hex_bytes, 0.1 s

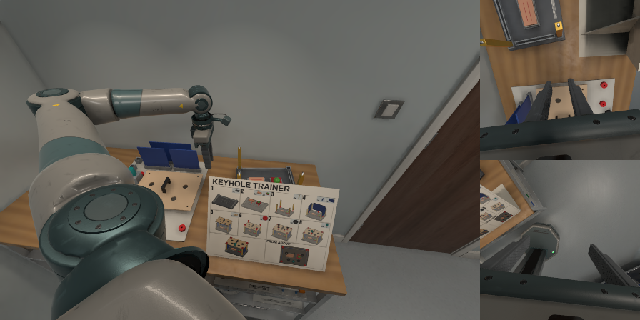R 463 218 22, 0 100 0, 68 0 -74, 128. L -124 499 561, 1 100 0, -4 0 -100, 35. Base. Head 47 41. Camera 720, 0 66 75, 100 0 0

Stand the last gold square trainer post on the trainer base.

8008008008008008000006C87ED80B800800800B99800800800800800
